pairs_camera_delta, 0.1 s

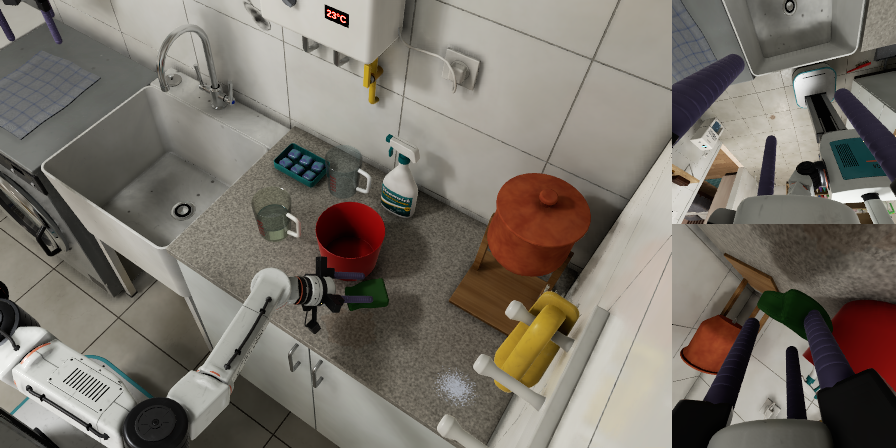R 59 163 1388, 82 8 56, -50 58 65, 57. L -708 -465 1370, 0 59 81, 82 47 -33, 116. Camera 1344, 0 -59 -81

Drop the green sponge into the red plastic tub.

R: position x=-2 y=-38 z=-37 rotation rx=+0.0 ry=+0.0 rz=+0.0 grip=-1 | L: position x=+0 y=+0 z=+0 rotation rx=+0.0 ry=+0.1 rz=+0.0
